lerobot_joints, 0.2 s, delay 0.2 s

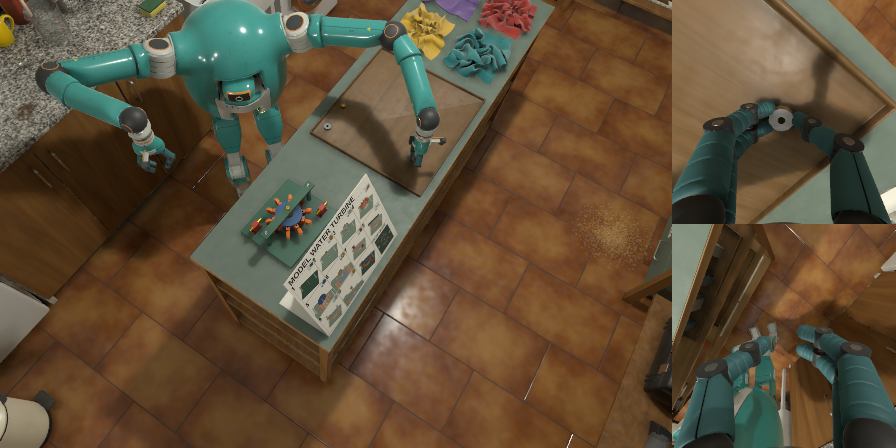R joints 119 98 -86 123 -69 89 -30, 387 -312 175, 1 0 -100, -18 -98 0, 28, tips 0 -23 145, 12 22 147, -12 22 147. L joints 104 88 -106 71 -68 71 -20, 507 544 36, 0 0 -100, 95 -32 0, 17, tips 0 17 146, 12 -17 147, -12 -18 146. Torso joints 440. Base. Camera 1327 -32 1520, -40 14 -91, 28 96 2
{"right_j1.pos": 119.1, "right_j2.pos": 97.9, "right_j3.pos": -85.5, "right_j4.pos": 122.6, "right_j5.pos": -69.2, "right_j6.pos": 89.5, "right_j7.pos": -30.0, "right_grip.pos": 22, "right_thumb_x.pos": 0.0, "right_thumb_y.pos": -23.2, "right_thumb_z.pos": 145.2, "right_index_x.pos": 11.5, "right_index_y.pos": 22.5, "right_index_z.pos": 147.1, "right_middle_x.pos": -11.5, "right_middle_y.pos": 21.8, "right_middle_z.pos": 147.1, "left_j1.pos": 104.2, "left_j2.pos": 88.3, "left_j3.pos": -105.8, "left_j4.pos": 71.0, "left_j5.pos": -67.8, "left_j6.pos": 71.2, "left_j7.pos": -19.6, "left_grip.pos": 14, "left_thumb_x.pos": 0.0, "left_thumb_y.pos": 16.5, "left_thumb_z.pos": 145.6, "left_index_x.pos": 11.5, "left_index_y.pos": -17.4, "left_index_z.pos": 147.1, "left_middle_x.pos": -11.5, "left_middle_y.pos": -18.4, "left_middle_z.pos": 146.4, "t1.pos": 440.1, "forward.pos": 0.0, "left.pos": 0.0, "turn_left.pos": 0.0}

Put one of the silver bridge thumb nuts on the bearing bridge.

{"right_j1.pos": 119.1, "right_j2.pos": 97.9, "right_j3.pos": -85.6, "right_j4.pos": 122.6, "right_j5.pos": -69.2, "right_j6.pos": 89.5, "right_j7.pos": -30.0, "right_grip.pos": 23, "right_thumb_x.pos": 0.0, "right_thumb_y.pos": -23.3, "right_thumb_z.pos": 145.2, "right_index_x.pos": 11.5, "right_index_y.pos": 22.6, "right_index_z.pos": 147.0, "right_middle_x.pos": -11.5, "right_middle_y.pos": 21.9, "right_middle_z.pos": 147.0, "left_j1.pos": 112.0, "left_j2.pos": 88.0, "left_j3.pos": -104.4, "left_j4.pos": 81.8, "left_j5.pos": -71.2, "left_j6.pos": 76.2, "left_j7.pos": 16.0, "left_grip.pos": 2, "left_thumb_x.pos": 0.0, "left_thumb_y.pos": 4.9, "left_thumb_z.pos": 141.3, "left_index_x.pos": 11.5, "left_index_y.pos": -7.9, "left_index_z.pos": 144.2, "left_middle_x.pos": -11.5, "left_middle_y.pos": -10.3, "left_middle_z.pos": 144.0, "t1.pos": 440.2, "forward.pos": 0.0, "left.pos": -0.1, "turn_left.pos": 0.0}
